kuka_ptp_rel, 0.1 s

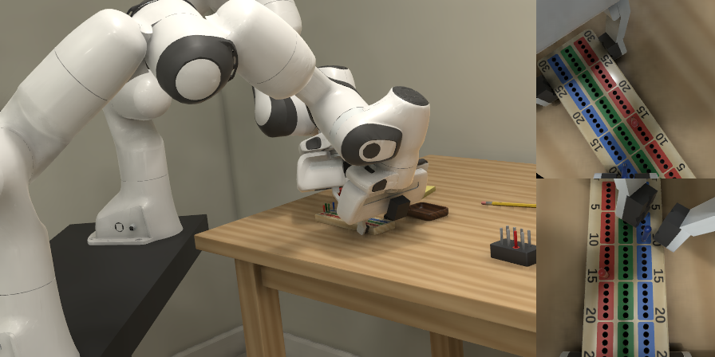R joints 5 52 34 90 -1 50 -105, 600 58 15, -30 31 -90, 71 70 1, 55. L joints -41 40 56 134 -41 19 -36, 546 137 38, 6 -34 -94, -99 -17 0, 12. Camera 678 -1610 501, -16 96 -22, 98 14 -11

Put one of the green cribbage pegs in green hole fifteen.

R: GRIP(44.6)
L: PTP_REL {A1 -0.40, A2 -2.36, A3 0.38, A4 1.57, A5 1.09, A6 -1.59, A7 3.34}
